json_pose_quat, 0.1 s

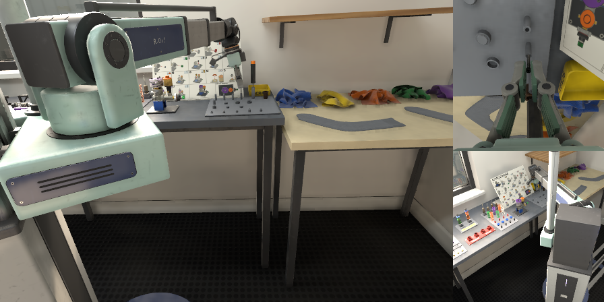R 631 463 923, 19 -10 -98, 48 88 0, 5. Base. Camera 68 -543 1161, 39 81 -44, 89 -45 -5
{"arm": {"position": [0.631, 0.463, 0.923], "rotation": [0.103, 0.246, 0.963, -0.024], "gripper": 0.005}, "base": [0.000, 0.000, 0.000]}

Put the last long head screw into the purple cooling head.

{"arm": {"position": [0.630, 0.463, 0.954], "gripper": 0.000}}
